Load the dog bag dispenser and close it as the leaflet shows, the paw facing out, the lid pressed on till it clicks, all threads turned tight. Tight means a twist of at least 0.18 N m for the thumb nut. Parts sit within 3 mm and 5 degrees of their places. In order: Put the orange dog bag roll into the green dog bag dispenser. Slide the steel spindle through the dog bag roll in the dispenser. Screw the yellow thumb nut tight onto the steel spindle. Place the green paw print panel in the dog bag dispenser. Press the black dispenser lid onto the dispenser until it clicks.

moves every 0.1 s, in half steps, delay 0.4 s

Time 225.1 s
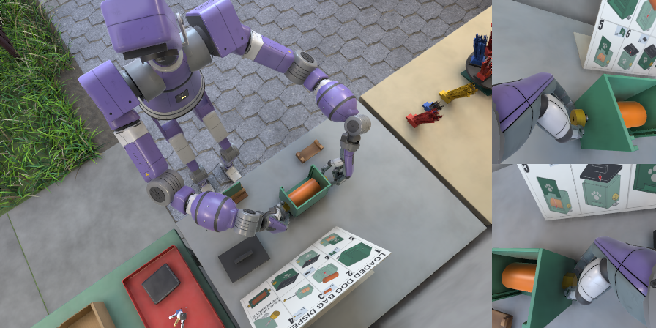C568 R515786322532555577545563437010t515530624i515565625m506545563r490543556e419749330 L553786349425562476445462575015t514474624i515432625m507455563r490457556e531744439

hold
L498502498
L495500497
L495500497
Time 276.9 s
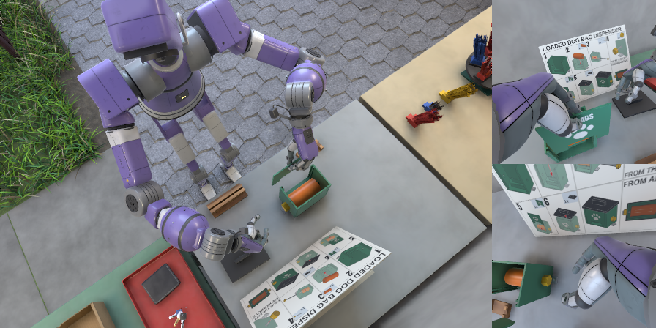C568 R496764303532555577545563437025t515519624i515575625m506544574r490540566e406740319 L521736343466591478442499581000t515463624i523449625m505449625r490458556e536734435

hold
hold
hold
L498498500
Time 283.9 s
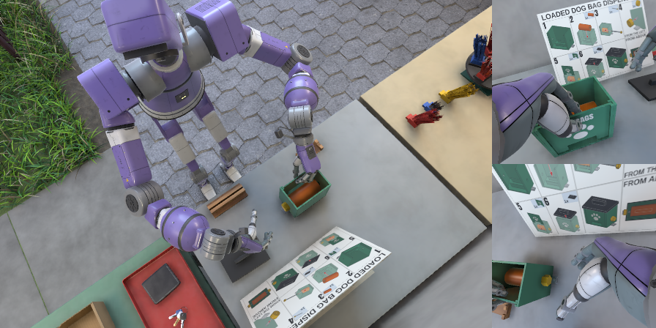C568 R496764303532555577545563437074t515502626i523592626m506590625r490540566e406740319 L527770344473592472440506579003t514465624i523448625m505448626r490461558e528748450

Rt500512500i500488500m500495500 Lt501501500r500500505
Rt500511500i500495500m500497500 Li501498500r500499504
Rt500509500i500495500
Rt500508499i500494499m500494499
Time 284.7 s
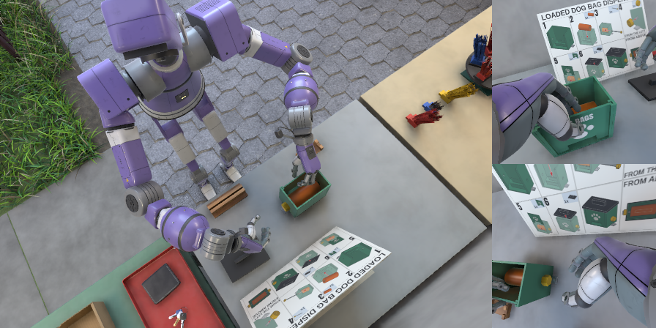C568 R496764303532555577545563437035t515522624i524572626m506571625r490540566e406740319 L527770344473592472440506579020t515471624i524436625m506436625r490460565e528748450

R466522461467502499500 L515432514e523464505
R460528458459502499500 L522426519
R457530453455500498500 L538428529
R455532453454498496500 L551434538
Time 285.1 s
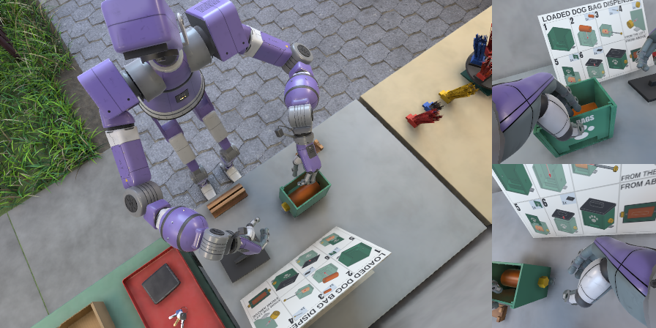C568 R494765300532559574545559433030t515524624i524569625m506569625r490540566e405740319 L528768344473592472439506579020t515471624i524436625m506436625r490460566e529747450

R455532453456494494500e436510504 L555442539
R455532457459492493500 L551448536
R458528460465492492500 L544456531
R462524467471494493500 L537462525
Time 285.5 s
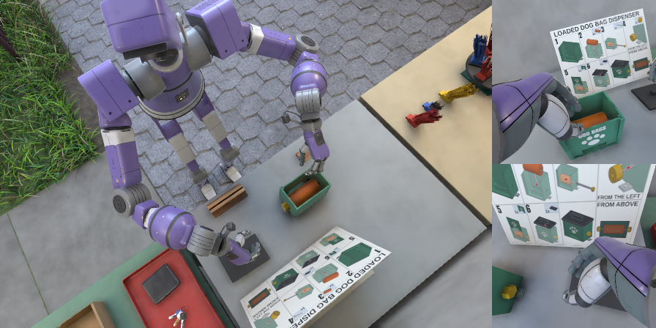C568 R486771290533577554546537419031t515524624i524570625m506570625r490540566e395742318 L534753349473592472439507579020t515471624i524436625m506436625r490460566e533739452

R473520475477496495500 L521480515
R484516482482496496500
R492510490490498498500
R497504497496500499500
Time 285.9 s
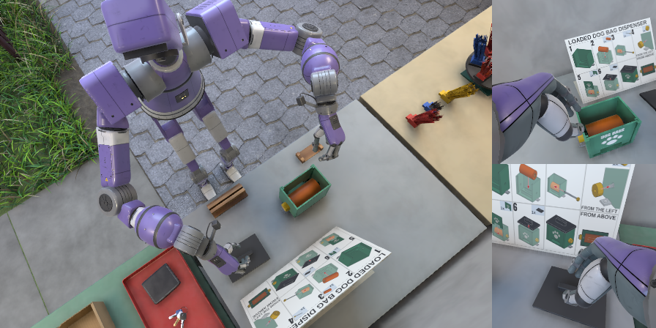C568 R477778281536588533551511415031t515524624i524570625m506570625r490540566e382745320 L544742356473592472440507579020t515471624i524436625m506436625r490460566e536731458

L500500500
R500500500
R500502500
R505514503
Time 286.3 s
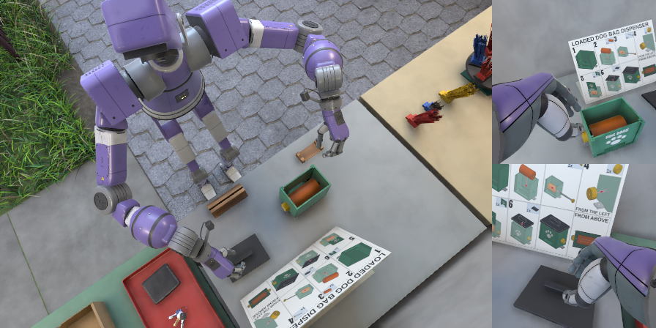C568 R474781277537590524553500415031t515524624i524570625m506570625r490540566e377746321 L545741358473592472440506579020t515471624i524436625m506436625r490460566e537729459

R513530507
R516538510
R516538510
R512532509
R511524507
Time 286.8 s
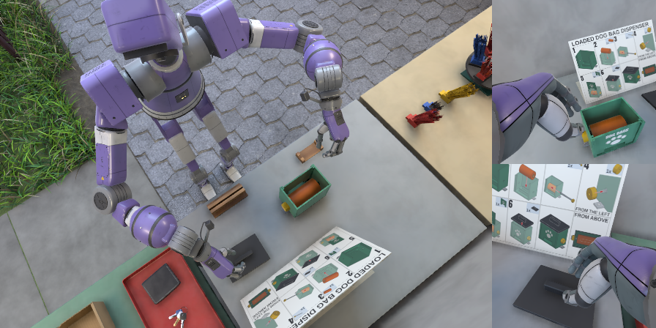C568 R475782277537590523553500415031t515524624i524570625m506570625r490540566e377747322 L545741358473592472440506579020t515471624i524436625m506436625r490460566e537729459

R505512503
R502506500
hold
hold
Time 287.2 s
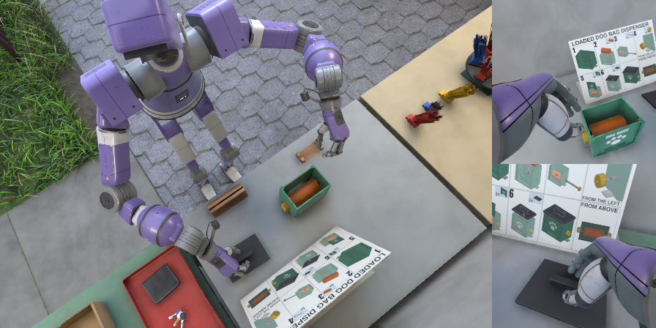C568 R478789279537590524553500415031t515524624i524570625m506570625r490540566e380750324 L545741358473592472440506579020t515471624i524436625m506436625r490460566e537729459

Rt500502500i500498500m500498500
Rt500504500i500496500m500496500
Ri500496500m500496500
Rt500503500i500496500m500496500
Rt500503500i500496500m500496500
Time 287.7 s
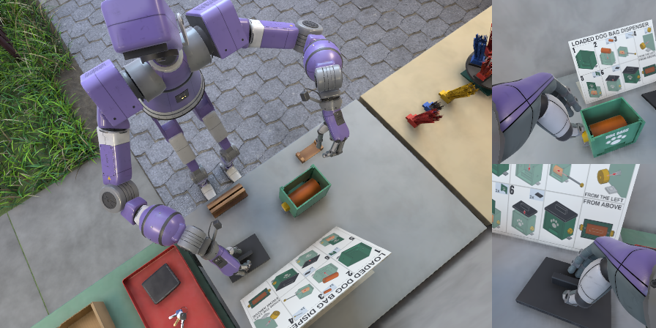C568 R478791280537590524553500415031t515524624i524570625m506570625r490540566e380750324 L545741358473592472440506579020t515471624i524436625m506436625r490460566e537729459

Rt500503500i500496500m500496500
Rt500503500i500496500m500496500
Rt500503500i500496500m500496500
Rt500503500i500495500m500495500
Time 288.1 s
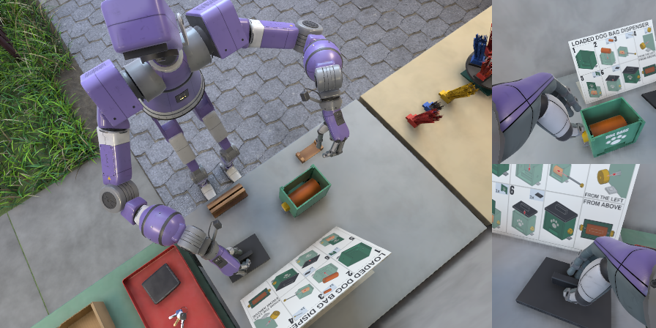C568 R479791280537590524553500415022t515528624i524565625m506565625r490540566e380750324 L545741358473592472440506579020t515471624i524436625m506436625r490460566e537729459

Rt500503500i500495500m500495500
Rt500499500i500497500m500495500
Rt500505499i499498499m500499499
Rt501513496i499496498m500497497r500500497
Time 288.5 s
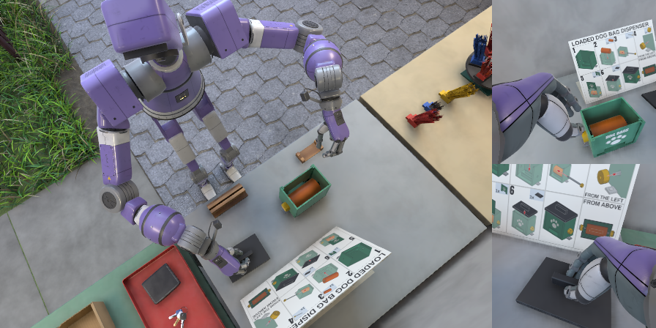C568 R479791280537590524553500415014t515531624i524560625m506560625r490540566e380750324 L545741358473592472440506579020t515471624i524436625m506436625r490460566e537729459

Rt502519494i499494498m499495497
R500496500t501517494i499493497m499494497r500500497
R500476500t501516495i499492497m499492497r500500497
R503454503i498491497
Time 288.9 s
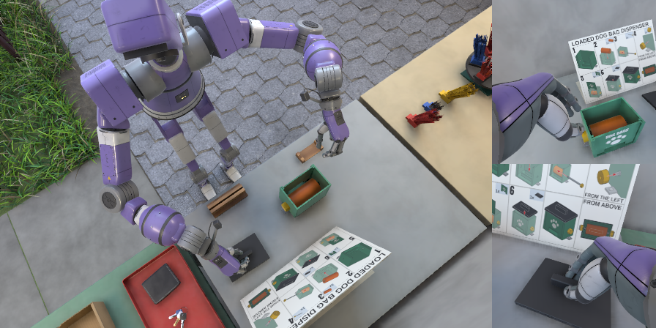C568 R479791280537590524553500415011t515531624i523557625m506558625r490540565e380750324 L545741358473592472440506579020t515471624i524436625m506436625r490460566e537729459

R515436514500498502500t502515495r500500497
R530426529502496502500r500501497
R547422546502494500500
R558418559502494500500
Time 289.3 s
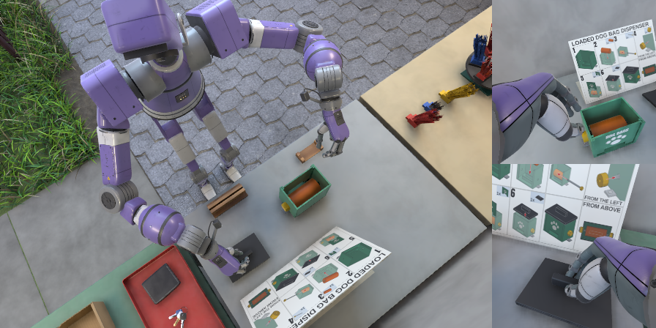C568 R479788280537590523553500415009t515534624i524558625m506558625r490540561e380750324 L545741358473592472440506579020t515471624i524436625m506436625r490460566e537729459

R566420569502494500500r500501498e555480484
R568426571
R572434572
R577442577
